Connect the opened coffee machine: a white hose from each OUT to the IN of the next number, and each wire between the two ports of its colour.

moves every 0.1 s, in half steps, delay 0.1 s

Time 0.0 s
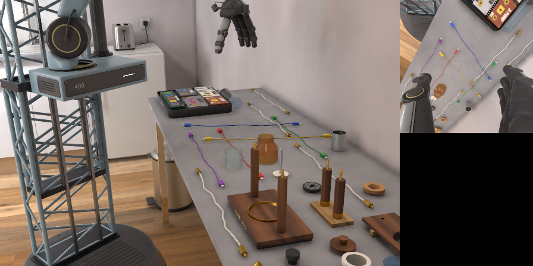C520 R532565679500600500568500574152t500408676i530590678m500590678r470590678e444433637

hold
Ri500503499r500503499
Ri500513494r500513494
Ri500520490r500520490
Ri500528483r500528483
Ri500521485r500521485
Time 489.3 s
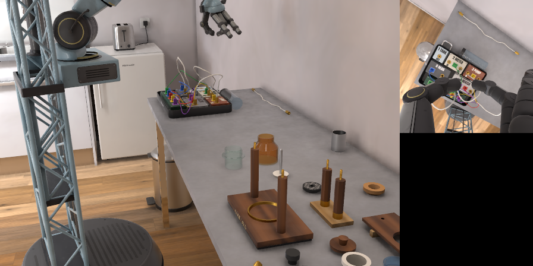C520 R520567774517598510562498422020t500477658i530624658m500521660r470624657e477455665

R588528440503572479500e476480533
R575524449501560480500e485490537
R551516467498540486500
R531510482497524492500
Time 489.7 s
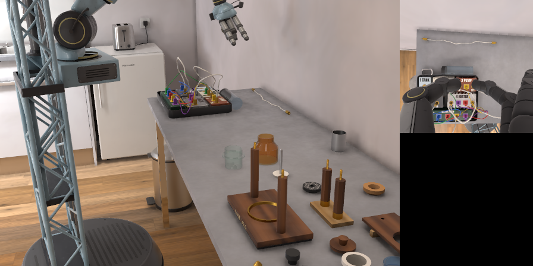C520 R538573762532595501517495402020t500477658i530624658m500521660r470624657e473452670

R522506486496518494500
R523508484496518494500e492500525
R522510486498518495500e483494536
R522510486498520495500e468484553
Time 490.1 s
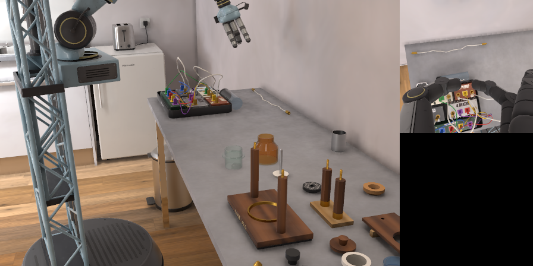C520 R544575758536593494501493400020t500477658i530624658m500521660r470624657e472452674

R523506484498520495500e456478570
R525506485499518493500e450480576
R526510483498518495500e454490578
R528512482496520494500e461498577
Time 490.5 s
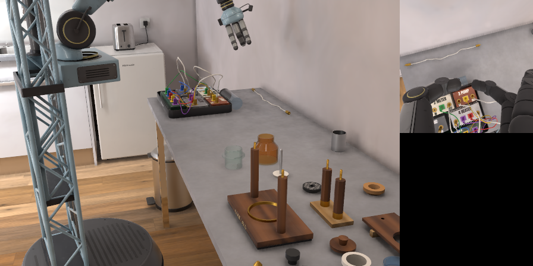C520 R549577754538592488487493401020t500477658i530624658m500521660r470624657e465449687

R527512484496520494500e467504573
R526512483496520494500e471508570
R526512483496520494500e474514568
R528514482496520494500e476520568
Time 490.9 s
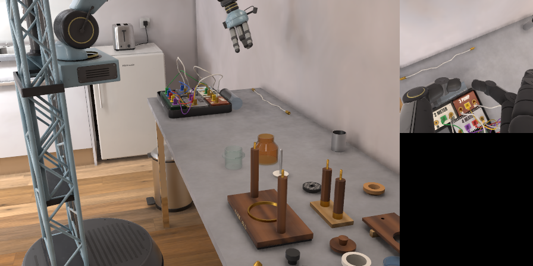C520 R555580751539590481473492404020t500477658i530624658m500521660r470624657e458449701

R535534477495520493500e484536581
R546556469494522490500e490556595
R553576463494522490500e500576602
R556590462494520490500e509590597
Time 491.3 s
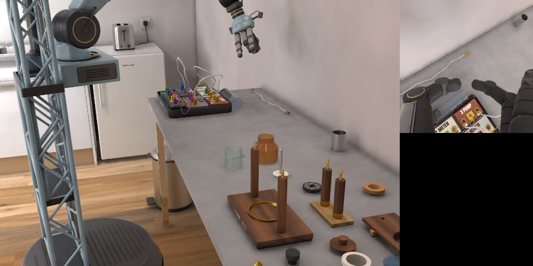C520 R562586745540588473458491410020t500477658i530624658m500521660r470624657e455456717

R555602460492516489500e519602591
R552612461491512491500e523612582
R549614462493510492500e525616572
R549610462493510492500e527620559
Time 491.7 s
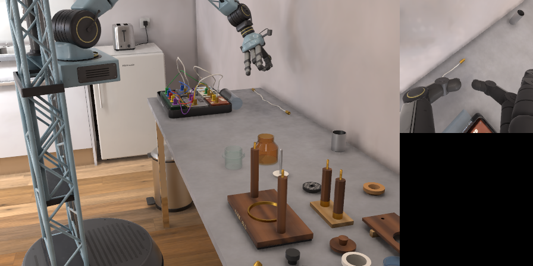C520 R574606737541584463447489416020t500477658i530624658m500521660r470624657e459476735

R549608462493510492500e529624551
R543602465493510492500e525618541
R531580473494508495500e516598532
R520554481497504496500e507572523
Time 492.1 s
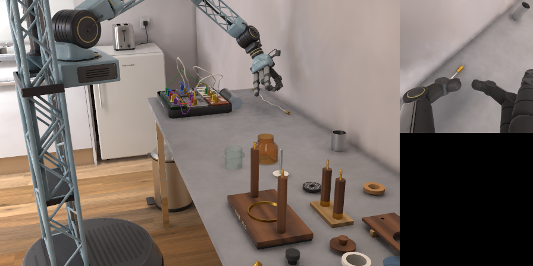C520 R584627730541580456440488421020t500477658i530624658m500521660r470624657e465501746

R513532486499502497500e501548516
R506520492
R502510496
hold
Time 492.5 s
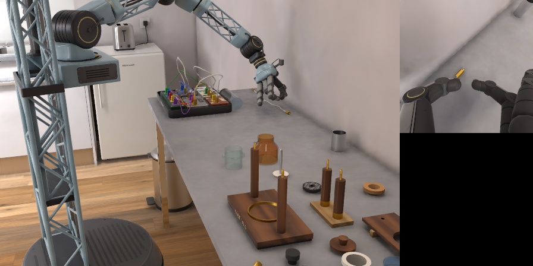C520 R587636727542578454438488423020t500477658i530624658m500521660r470624657e465512749

hold
hold
R513512506e501526507
R525524512e506550510
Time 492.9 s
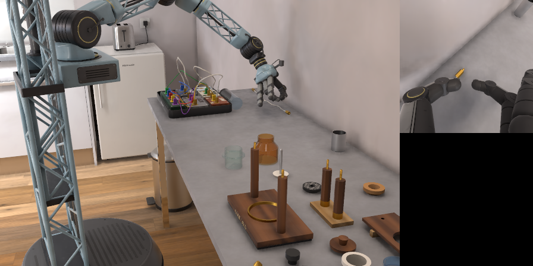C520 R587636727542578454438488423020t500477658i530624658m500521660r470624657e466512749

R528530516e509558509
R525524512e505552507
R518516509e502538505
R513512506e499530506
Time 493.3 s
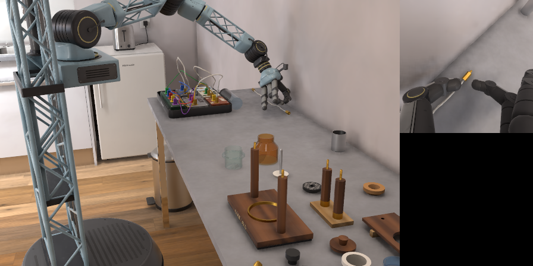C520 R593641729541578454437487423020t500477658i530624658m500521660r470624657e467522751

Re497516505
hold
hold
hold
R500500500t500499500m500501499
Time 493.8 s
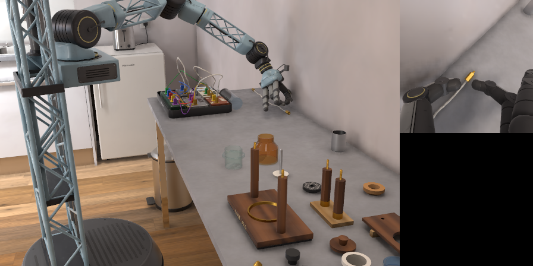C520 R594642730542578454438488423020t500477658i530624658m500521660r470624657e467526752

R500504500t500497500m500503499
R500508500m500503500
R500510500e495516506
R500510500e491520509
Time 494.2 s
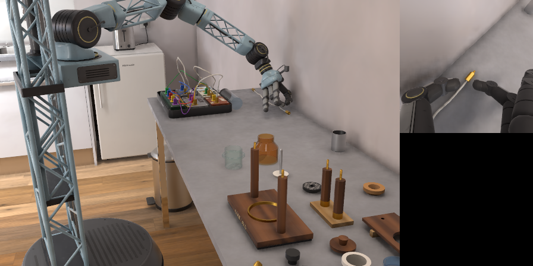C520 R594643730542578454438488423025t500475657i530624658m500523660r470624657e467527752

R500510500
R500510500
R500508500e492516507
R500508500e493524510
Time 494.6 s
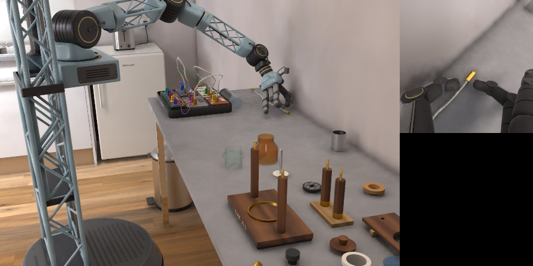C520 R594645730542578454437488423026t500475658i530624658m500524660r470624657e466530753

R499510502e495518506
R501510498e499512502
R501508498e503506499
R500508500e503506499
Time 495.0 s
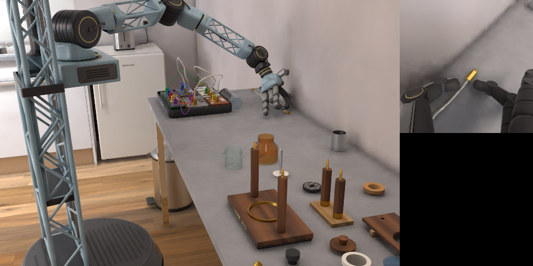C520 R594647730542578454437488423026t500475658i530624658m500524660r470624657e465534754

R500508500e500506500
R500508500e503506499
R500508500e500506500
R500508500e503506499
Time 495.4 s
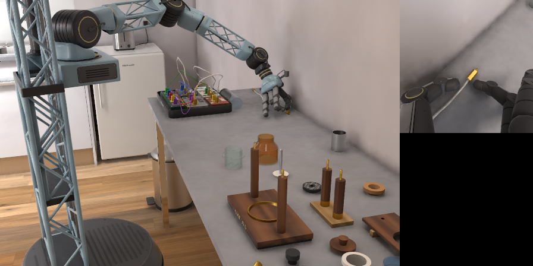C520 R594649730542578454438488423026t500475658i530624658m500524660r470624657e465535754

R500508500e498504499
R500506500e501502498
R498508499t500499501
R500500500
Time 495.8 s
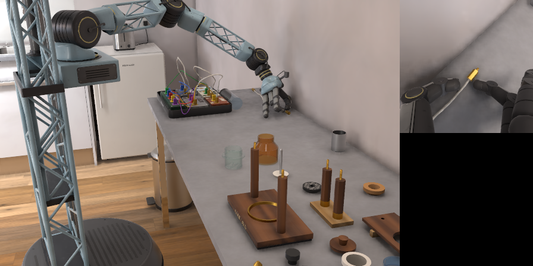C520 R594650730542578454437488423025t500475657i530624658m500524660r470624657e466536754

hold
Rt500499502
hold
Rt500499501
hold
R499502497t500503500m500496500
Rt500505500m500495500
R499502497498500499500m500495500
